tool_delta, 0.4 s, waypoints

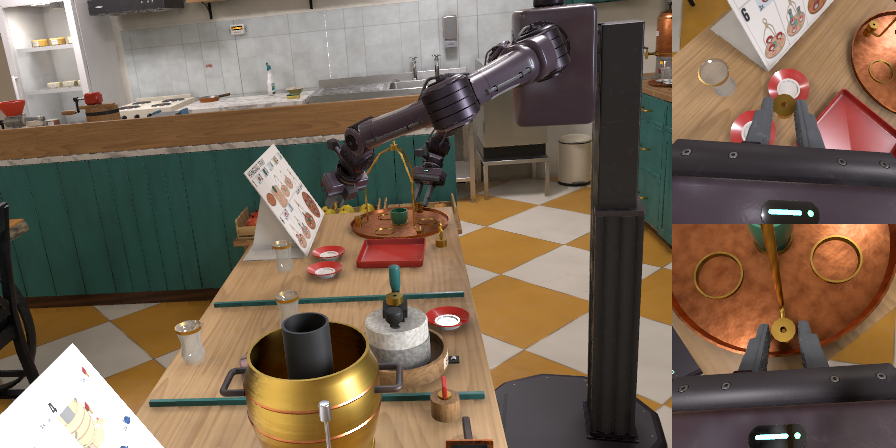R 227 615 2095, -40 79 -47, -77 -1 64, 29. L -48 460 1642, -33 71 62, 88 0 47, 22. Base. Camera 651, -3 30 95, 100 10 0

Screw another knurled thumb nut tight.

R500499500503499497487 L500500499500500500491 B500500500
